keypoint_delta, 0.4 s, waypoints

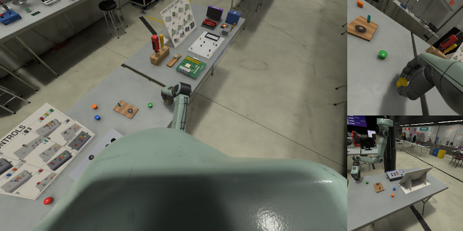R -39 775 520, 0 100 0, -60 0 80, 26, tips 20 31 149, 31 76 150, 8 76 150, -13 49 71. Base. Camera 1616, 0 89 46, 100 0 0

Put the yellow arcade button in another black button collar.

R440480440491500511509500489t501513497i499494498m499493497r500502496
